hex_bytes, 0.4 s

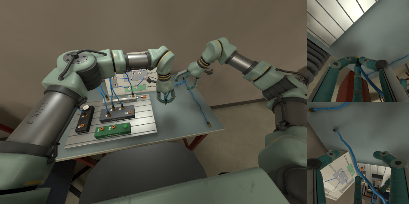R 194 394 525, -33 91 26, -47 8 -88, 90, tips 0 -58 147, 44 26 147, -44 25 147. L 70 425 393, 13 99 -2, -2 2 100, 9, tips 0 11 146, 10 -6 146, -12 -7 146. Base. Head -10 48. Camera 579, 0 75 67, 100 0 0

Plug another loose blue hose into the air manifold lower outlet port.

98269C7D972B7A94C39838008968007587A58008A17A580087574C4817C980CB2EFFF800800800800800800800800800800800800800800
